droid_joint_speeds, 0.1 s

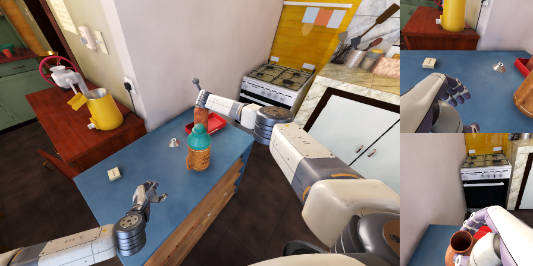R joints 76 25 -87 44 31 -50 131, 850 -322 979, 65 22 -73, 32 -95 0, 35, tips 16 21 124, 24 71 126, 7 71 125, -10 43 56, -22 42 51. L joints 51 36 -99 121 -10 -74 149, 465 11 882, 34 -62 -71, -88 -48 0, 44, tips 15 -17 124, 21 -76 125, 4 -76 125, -13 -77 121, -28 -79 109. Torso joints 753. Base. Head -21 43. Camera 128 -30 1471, 68 -26 -68, -36 -93 0

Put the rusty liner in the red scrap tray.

[0.00, 0.00, 0.00, 0.00, 0.00, 0.00, 0.00, 0.79, -0.010, -0.120, 0.030, 0.010, 0.060, 0.010, 0.010, 0.050, 0.010, 0.000, 0.000, 0.000, 0.000, 0.000, 0.000, 0.00, 0.00, 0.00, 0.00, 0.00, 0.00, 0.00, 0.54, 0.000, 0.000, 0.000, 0.000, 0.000, 0.000, 0.000, 0.000, 0.000, 0.000, 0.000, 0.000, 0.000, 0.000, 0.000, 0.000, 0.000, 0.000, 0.00, 0.00, 0.00]
